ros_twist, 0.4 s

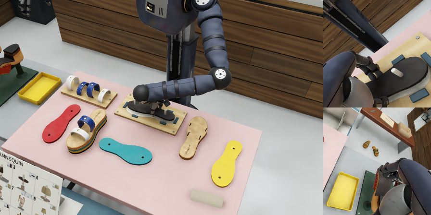R 469 -391 1204, 0 0 -100, 100 0 0, 96, tips 15 -12 123, 21 106 124, 4 106 125, -13 107 122, -28 104 102. L 385 201 857, -1 -2 -100, 97 22 -1, 38, tips 15 -21 124, 23 -73 125, 6 -74 125, -10 -43 56, -22 -42 51. Base. Camera 1164 813 1919, -55 -41 -73, -60 80 1

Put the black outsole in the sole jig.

right_twist: {linear: {x: 0.000, y: 0.000, z: 0.000}, angular: {x: 0.00, y: 0.00, z: 0.00}}
right_gripper: {position: 0.096}
right_thumb: {thumb_x: 0.000, thumb_y: 0.000, thumb_z: 0.000}
right_index: {index_x: 0.000, index_y: 0.000, index_z: 0.000}
right_middle: {middle_x: 0.000, middle_y: 0.000, middle_z: 0.000}
right_ring: {ring_x: 0.000, ring_y: 0.000, ring_z: 0.000}
right_little: {little_x: 0.000, little_y: 0.000, little_z: 0.000}
left_twist: {linear: {x: 0.000, y: 0.001, z: -0.017}, angular: {x: -0.07, y: -0.05, z: 0.06}}
left_gripper: {position: 0.023}
left_thumb: {thumb_x: 0.000, thumb_y: 0.000, thumb_z: 0.000}
left_index: {index_x: 0.000, index_y: 0.000, index_z: 0.000}
left_middle: {middle_x: 0.000, middle_y: 0.000, middle_z: 0.000}
left_ring: {ring_x: 0.000, ring_y: 0.000, ring_z: 0.000}
left_little: {little_x: 0.000, little_y: 0.000, little_z: 0.000}
cmd_vel: {linear: {x: 0.000, y: 0.000}, angular: {z: 0.000}}
